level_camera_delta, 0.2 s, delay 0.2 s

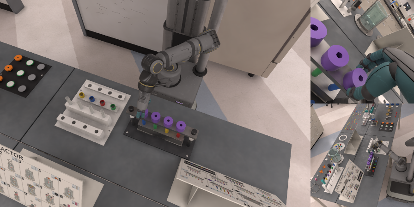R -34 808 424, -5 100 2, -36 0 -93, 36, tips 13 11 105, 20 59 105, 5 59 106. Base. Camera 990, 2 86 50, 100 -2 0

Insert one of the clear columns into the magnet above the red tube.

R470465505500505499521t500493500i500513500m500514500 B500500500
